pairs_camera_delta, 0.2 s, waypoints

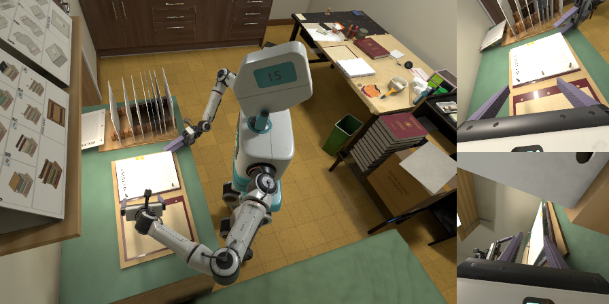R -322 -3 1312, -73 55 -41, -18 43 89, 54. L -369 205 1079, -37 -12 92, 93 -5 37, 128. Base. Camera 1151, 12 -58 -80

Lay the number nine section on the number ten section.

R: position x=+11 y=-11 z=+9 rotation rx=+0.0 ry=+0.0 rz=+0.0 grip=-1 | L: position x=+0 y=+0 z=+0 rotation rx=+0.0 ry=+0.1 rz=-0.1 | base forward=+0 left=+0 turn_left=+0.0
